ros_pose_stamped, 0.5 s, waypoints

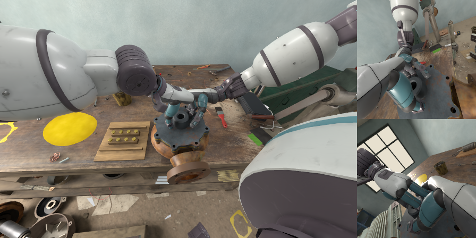R 442 -256 217, -25 89 -39, 96 26 -2, 84, tips 21 6 153, 30 111 155, 6 110 155. L 441 -249 209, -1 -1 -100, 1 100 -1, 71, tips 21 -12 153, 30 -104 155, 5 -104 154. Base. Head -38 48. Camera 202 -49 557, 52 -42 -74, -62 -78 0
right_pose: {position: {x: 0.4418, y: -0.2560, z: 0.2170}, orientation: {x: -0.508, y: -0.659, z: -0.330, w: 0.445}}
right_gripper: {position: 0.0845}
right_thumb: {thumb_x: 0.0209, thumb_y: 0.0057, thumb_z: 0.1532}
right_index: {index_x: 0.0297, index_y: 0.1107, index_z: 0.1547}
right_middle: {middle_x: 0.0057, middle_y: 0.1105, middle_z: 0.1547}
left_pose: {position: {x: 0.4406, y: -0.2487, z: 0.2092}, orientation: {x: -0.004, y: -1.000, z: 0.003, w: 0.004}}
left_gripper: {position: 0.0711}
left_thumb: {thumb_x: 0.0212, thumb_y: -0.0122, thumb_z: 0.1529}
left_index: {index_x: 0.0301, index_y: -0.1038, index_z: 0.1546}
left_middle: {middle_x: 0.0054, middle_y: -0.1036, middle_z: 0.1543}
base: {forward: 0.0000, left: 0.0000, turn_left: 0.000}
head: {pan: -0.670, tilt: 0.837}

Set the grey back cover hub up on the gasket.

right_pose: {position: {x: 0.4432, y: -0.2608, z: 0.2202}, orientation: {x: -0.508, y: -0.659, z: -0.331, w: 0.445}}
right_thumb: {thumb_x: 0.0206, thumb_y: 0.0057, thumb_z: 0.1532}
right_index: {index_x: 0.0295, index_y: 0.1110, index_z: 0.1547}
right_middle: {middle_x: 0.0055, middle_y: 0.1109, middle_z: 0.1548}
left_pose: {position: {x: 0.4407, y: -0.2486, z: 0.2802}, orientation: {x: -0.004, y: -1.000, z: 0.003, w: 0.003}}
left_gripper: {position: 0.0709}
left_thumb: {thumb_x: 0.0211, thumb_y: -0.0119, thumb_z: 0.1529}
left_index: {index_x: 0.0302, index_y: -0.1035, index_z: 0.1546}
left_middle: {middle_x: 0.0054, middle_y: -0.1033, middle_z: 0.1542}
base: {forward: 0.0001, left: 0.0000, turn_left: 0.000}
